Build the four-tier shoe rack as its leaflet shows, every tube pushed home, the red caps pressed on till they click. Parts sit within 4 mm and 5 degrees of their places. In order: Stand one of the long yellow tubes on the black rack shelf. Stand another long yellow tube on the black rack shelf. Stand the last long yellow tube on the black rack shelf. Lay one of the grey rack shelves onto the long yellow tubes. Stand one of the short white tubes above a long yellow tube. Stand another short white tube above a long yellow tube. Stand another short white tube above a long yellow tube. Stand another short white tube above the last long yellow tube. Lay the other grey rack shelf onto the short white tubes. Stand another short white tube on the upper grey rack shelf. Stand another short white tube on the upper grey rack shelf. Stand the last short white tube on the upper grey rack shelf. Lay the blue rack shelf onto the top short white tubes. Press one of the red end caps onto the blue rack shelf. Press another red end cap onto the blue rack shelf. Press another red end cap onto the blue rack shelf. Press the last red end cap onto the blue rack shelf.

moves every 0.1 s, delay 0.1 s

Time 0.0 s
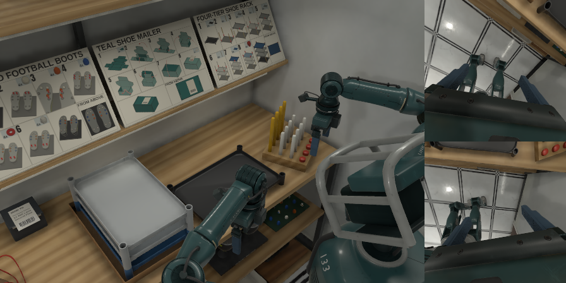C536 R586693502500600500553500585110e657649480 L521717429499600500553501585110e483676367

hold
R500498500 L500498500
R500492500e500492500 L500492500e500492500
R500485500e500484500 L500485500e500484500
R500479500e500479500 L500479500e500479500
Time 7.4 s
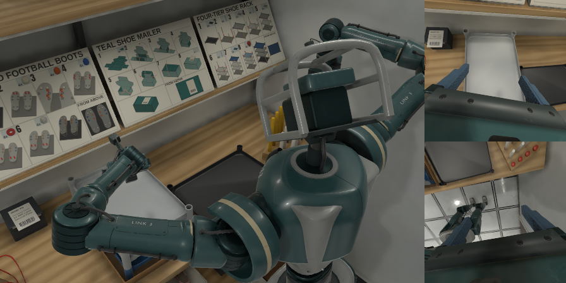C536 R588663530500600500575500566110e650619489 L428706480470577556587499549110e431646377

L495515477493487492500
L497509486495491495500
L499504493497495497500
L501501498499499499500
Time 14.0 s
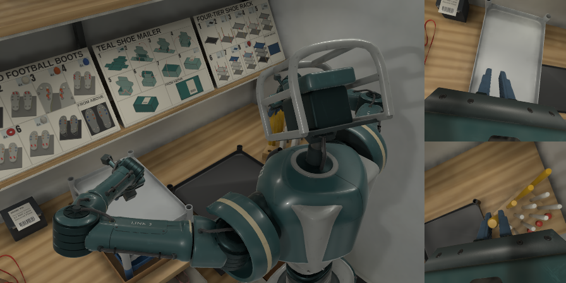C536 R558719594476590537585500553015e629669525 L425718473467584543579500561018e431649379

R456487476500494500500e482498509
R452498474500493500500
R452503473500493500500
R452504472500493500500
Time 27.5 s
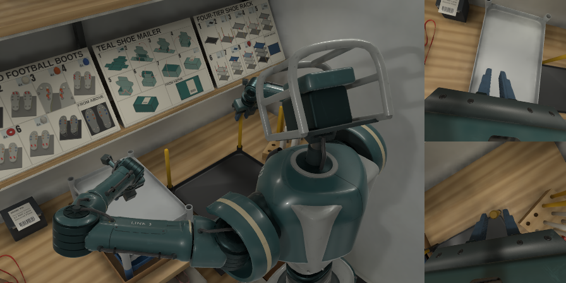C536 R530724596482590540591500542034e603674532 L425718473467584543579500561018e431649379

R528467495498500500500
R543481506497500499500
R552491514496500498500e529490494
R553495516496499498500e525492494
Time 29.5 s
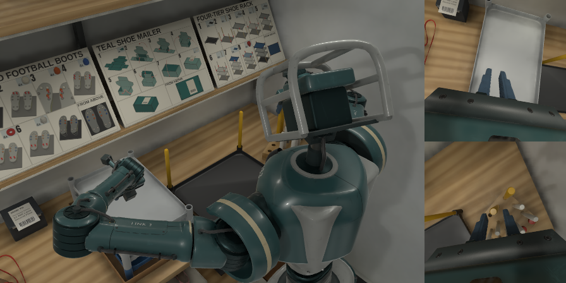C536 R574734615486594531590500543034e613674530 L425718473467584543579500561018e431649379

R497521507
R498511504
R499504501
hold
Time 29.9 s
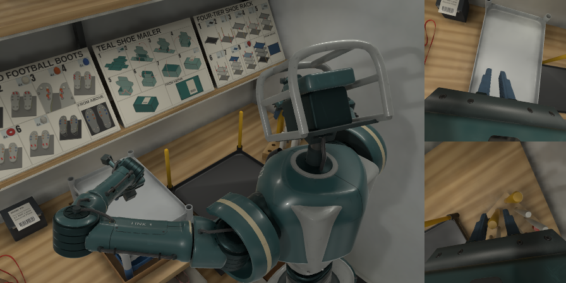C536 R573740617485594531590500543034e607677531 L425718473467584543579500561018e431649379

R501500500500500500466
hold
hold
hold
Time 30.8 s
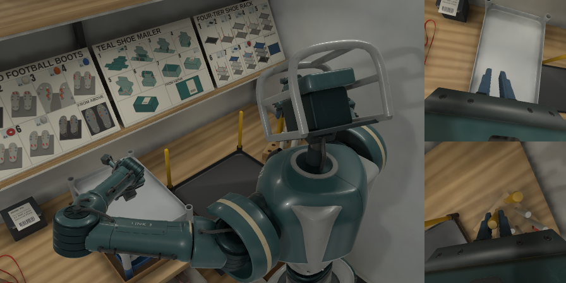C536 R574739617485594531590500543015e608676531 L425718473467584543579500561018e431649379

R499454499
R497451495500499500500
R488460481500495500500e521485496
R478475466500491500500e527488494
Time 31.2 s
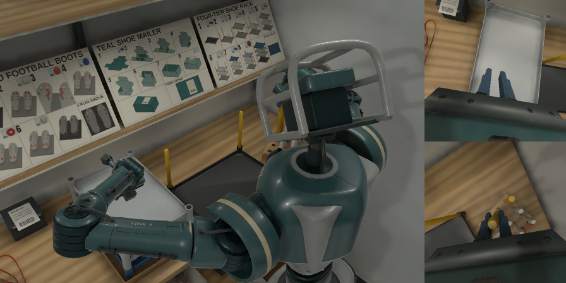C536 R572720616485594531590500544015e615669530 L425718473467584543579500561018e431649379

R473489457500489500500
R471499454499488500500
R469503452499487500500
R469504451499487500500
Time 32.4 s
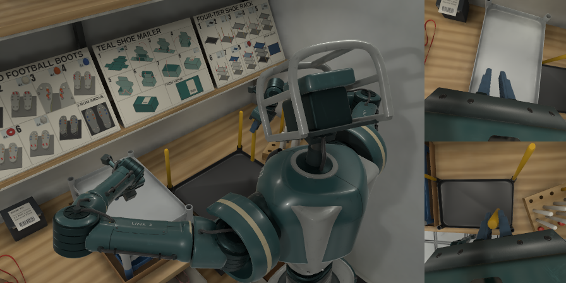C536 R535718555472594519555499584015e623669527 L425718473467584543579500561018e431649379

R470503451500488500500e480505507
R470503452500487500500
R470502452500487500500
R471503452499488500500
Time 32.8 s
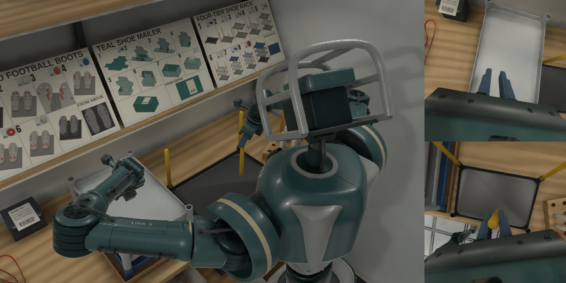C536 R523719534469594514538499592015e613672530 L425718473467584543579500561018e431649379

R470503451499488500500
R470503451500488500500
R471503451500488500500e460505503
R471502452500488501500
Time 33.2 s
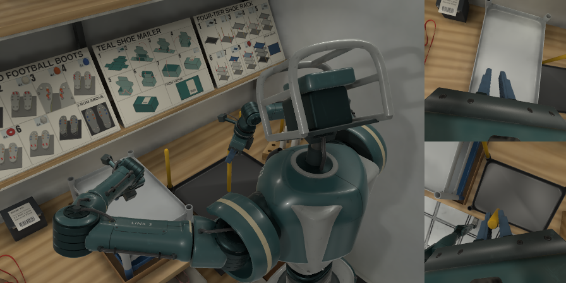C536 R510721512467594508521499598015e597676532 L425718473467584543579500561018e431649379

R471502452499488501500
R473504454499489500500
R479510464500491500500
R486514476500494500500
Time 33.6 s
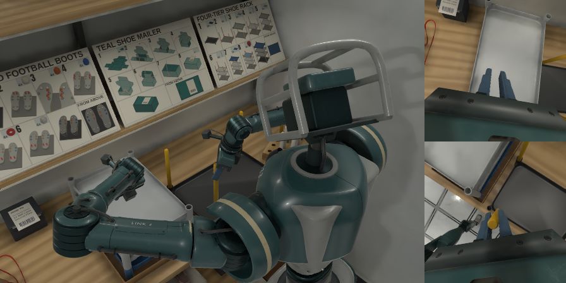C536 R498722492466594502504500600015e579679530 L425718473467584543579500561018e431649379

R493510489
hold
hold
hold
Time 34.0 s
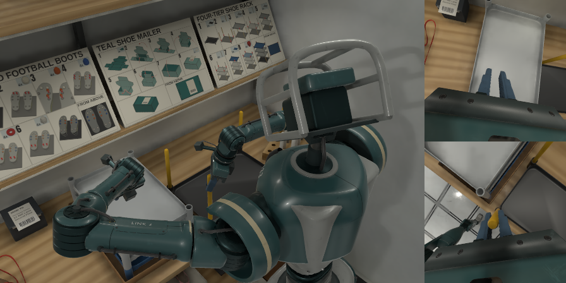C536 R496726488466594500501500600015e577681529 L425718473467584543579500561018e431649379

R502507499
R503514498
R503517498
R501516499
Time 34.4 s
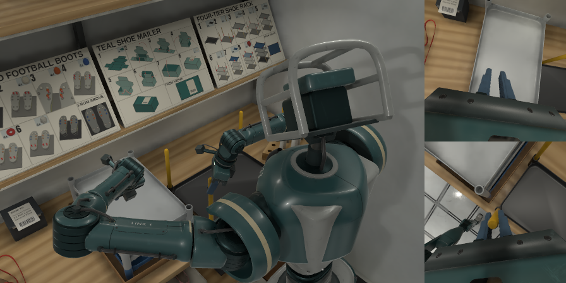C536 R496730487466594500501500600015e578683529 L425718473467584543579500561018e431649379

R501510500
R500503501
hold
hold
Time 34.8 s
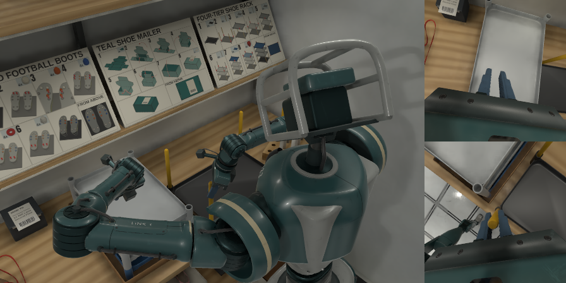C536 R496733487466594500501501600015e578685528 L425718473467584543579500561018e431649379

R500503500
R500506500
R500508500
R501507500
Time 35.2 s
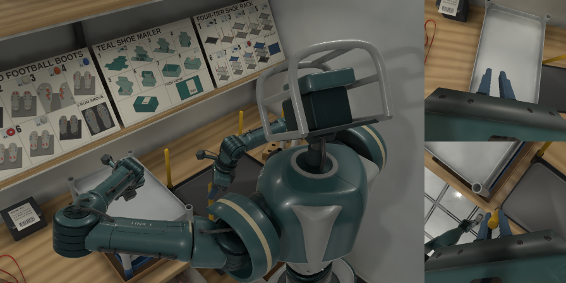C536 R496735487466594500501500600015e579686528 L425718473467584543579500561018e431649379

R501503500
R500502501501500500519
R500502501
R500500500
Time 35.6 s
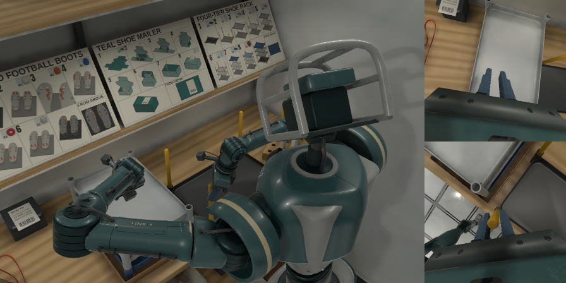C536 R496736488466594501501499600030e579686528 L425719473467584543579500561018e431649379

hold
R501497500
R505484500e502488504
R510469500
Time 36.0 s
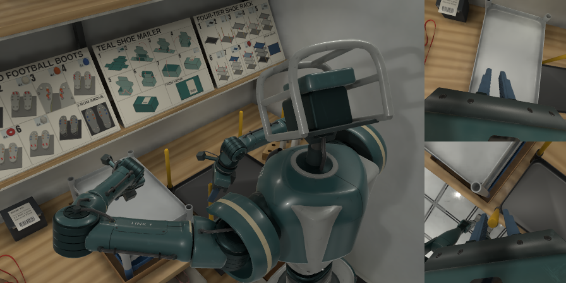C536 R497733487466594501501499600034e579684529 L425718473467584543579500561018e431649379

R514457501
R519454506
R524466522500506500500
R529483538501512501500
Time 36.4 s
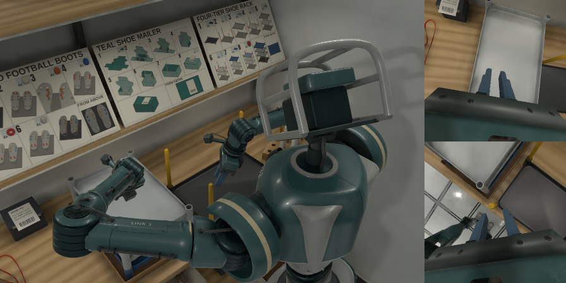C536 R505716491465594502504499600034e586675532 L425718473467584543579500561018e431649379

R531494547501514502500
R531499549502514502500
R531500550502514502500
R530500550502514502500e549490492
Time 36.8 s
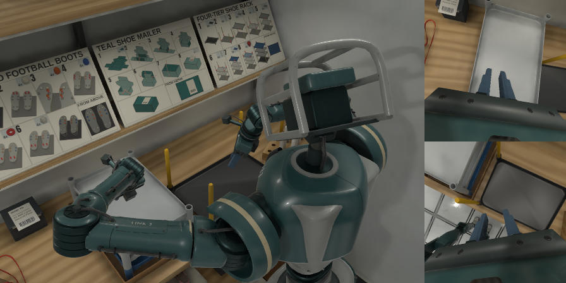C536 R519714512464592512525497597034e609673531 L425718473467584543579500561018e431649379

R531500550502514502500
R531499549502514503500
R531500549502514503500
R531500549502514502500
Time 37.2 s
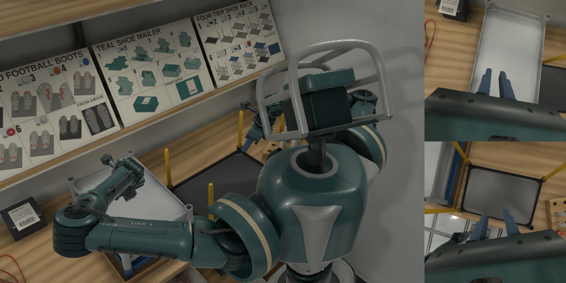C536 R532714534464591522545497589034e627669526 L425718473467584543579500561018e431649379

R531500549502514502500
R531500548502515502500
R532500548502515502500
R531499549502514502500
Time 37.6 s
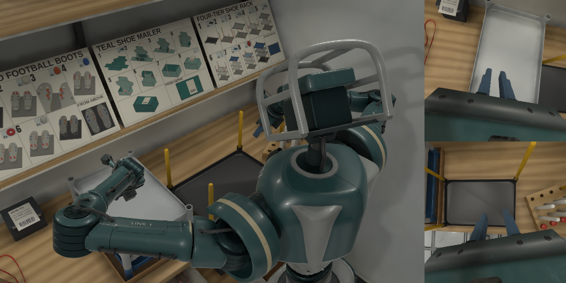C536 R545714555467589531563496577034e637666520 L425718473467584543579500561018e431649379

R531499549503514502500
R531500548502514502500
R532500548502514502500
R532499548502514502500
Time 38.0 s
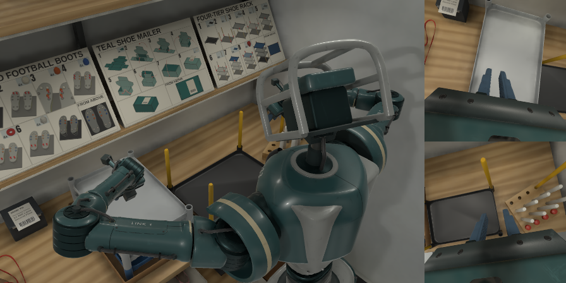C536 R558714576471587540578497562034e640665518 L425718473467584543579500561018e431649379

R532500548502514502500
R532500548503514503500
R532500548503515502500e494500505
R531500548502515502500e490500507
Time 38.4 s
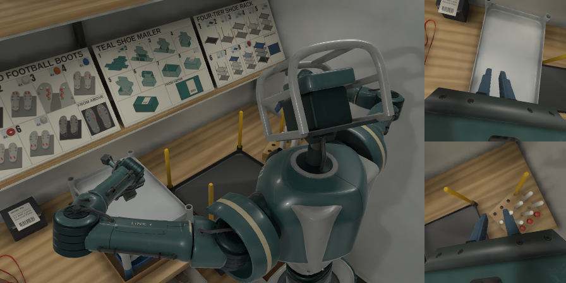C536 R572714597478585549590498544034e639665519 L425718473467584543579500561018e431649379

R528504548502514502500
R524511546502512502500
R513519537501508501500 L500500500
R503522525501503500500
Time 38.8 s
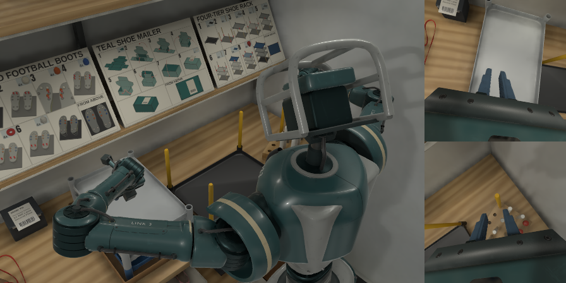C536 R582718616484583553596500528034e631668523 L425718473467584543579500561018e431649379

R498515513
hold
hold
hold
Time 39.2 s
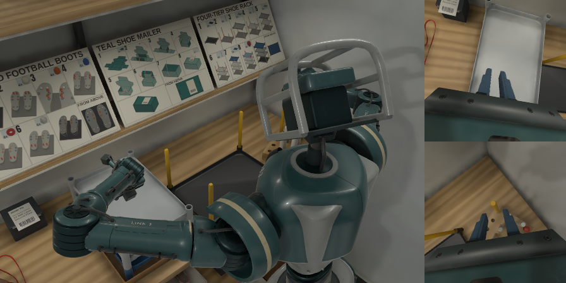C536 R582722620485583554596500528034e628670525 L425718473467584543579500561018e431649379

R497513507
R494525514
R492531518
R494529518
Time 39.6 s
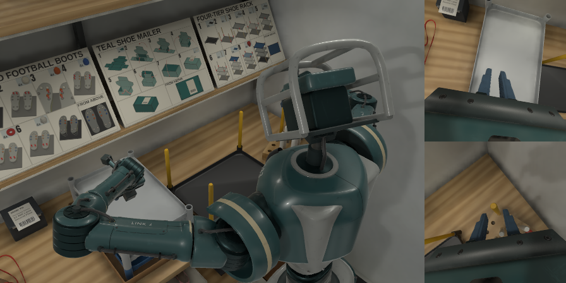C536 R580731625484583554596500528034e620674528 L425718473467584543579500561018e431649379

R495525515
R496519511500500500500
R498511506
hold
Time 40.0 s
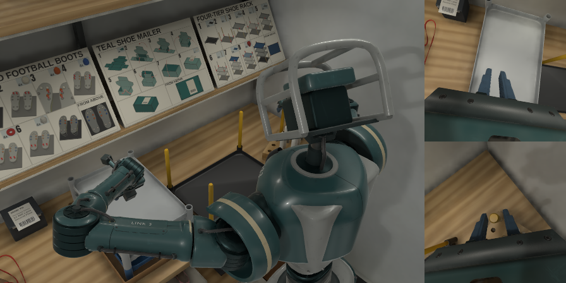C536 R578739630484583554596500528034e609679530 L425718473467584543579500561018e431649379

hold
R500499500500500500466
R500500501
hold
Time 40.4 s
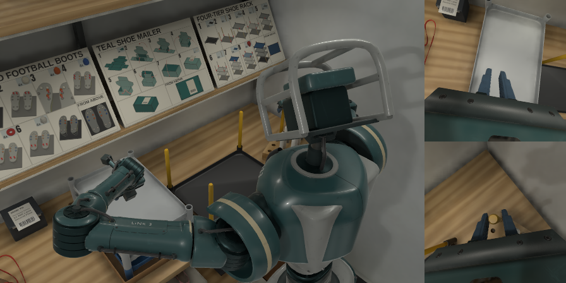C536 R578739630484583554596500528020e609679530 L425718473467584543579500561018e431649379

R500500500
hold
hold
R500497500 L501501502
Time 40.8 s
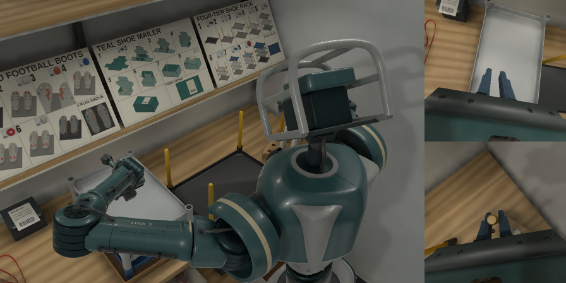C536 R578739630484583554596500528015e609679530 L425718473467584543579500561018e431649379

R500485500 L509504512
R500470500 L519507523
R500457500 L527510533e503502540
R500450500e511478501 L530512539e507503548
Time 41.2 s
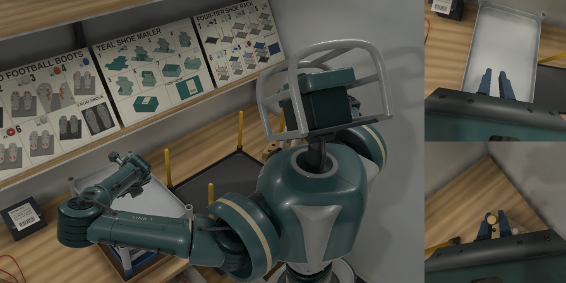C536 R578727630484583554596500528015e613674530 L431721481467584543579500561018e431649390

R500448500e508477501 L532513541e510506551
R500448500 L532512541e513508548
R500448500 L532512540e516510546
R499451497 L531512538e519510544
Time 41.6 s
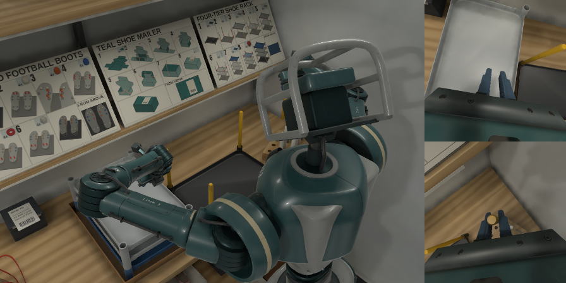C536 R579705630485583554596500528015e615665530 L445727499466584543579501561018e437653412

R496465484500496501500 L527510533e518510536
R495482469500493500500 L522508526e516509528
R495501458500491500500 L512505514e510504516
R493513453500489500500
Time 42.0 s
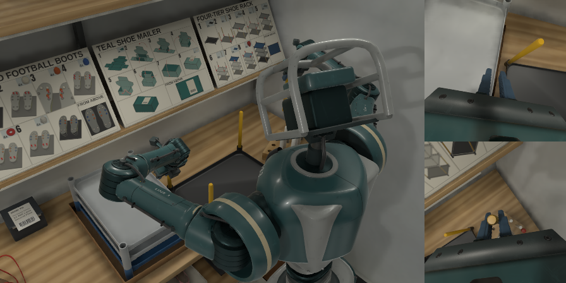C536 R577696618480583553593499536015e627662526 L454730511466584543579501561018e444656424

R492519450500488500500 L499499500
R492521449499488500500
R492521450499489501500
R492521450499488501500
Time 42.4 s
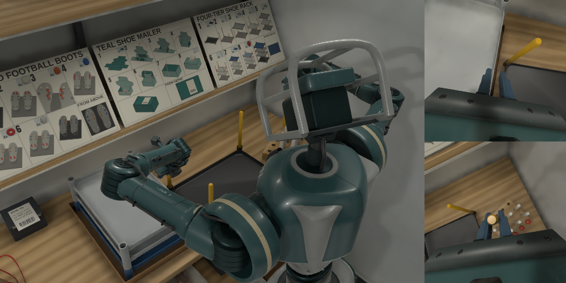C536 R574704597472583549586500551015e642662516 L454730511466584543579501561018e444656424

R493521449499488500500
R493520449499489500500
R491522447498488501500
R493521449498488500500
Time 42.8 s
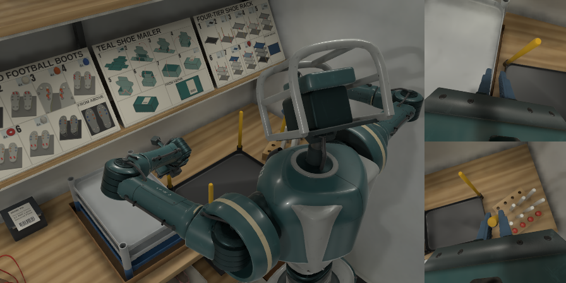C536 R571712575464582543576500565015e652659507 L454730511466584543579500561018e444656424

R493520451499489500500
R493520454499490500500
R495521466500492500500
R497522479500495500500
